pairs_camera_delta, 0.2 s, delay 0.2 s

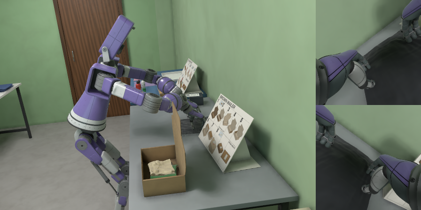R 261 144 1818, 10 94 32, 99 -12 3, 40, tips 15 19 124, 21 74 126, 4 74 125, -12 75 122. L 250 88 1983, 11 94 33, -99 12 -2, 40, tips 15 -19 124, 21 -74 126, 4 -74 125, -13 -75 121. Base. Camera 779, -9 -94 -33

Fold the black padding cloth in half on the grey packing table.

R: position x=+2 y=+15 z=+5 rotation rx=+0.1 ry=+0.1 rz=-0.1 grip=+1 thumb thumb_x=+0 thumb_y=+0 thumb_z=+0 middle middle_x=+0 middle_y=+0 middle_z=+0 ring ring_x=+0 ring_y=+0 ring_z=+0 | L: position x=+2 y=+14 z=+5 rotation rx=-0.1 ry=+0.1 rz=+0.0 grip=+1 thumb thumb_x=+0 thumb_y=+0 thumb_z=+0 middle middle_x=+0 middle_y=+0 middle_z=+0 ring ring_x=+0 ring_y=+0 ring_z=+0 | base forward=+0 left=+0 turn_left=+0.0
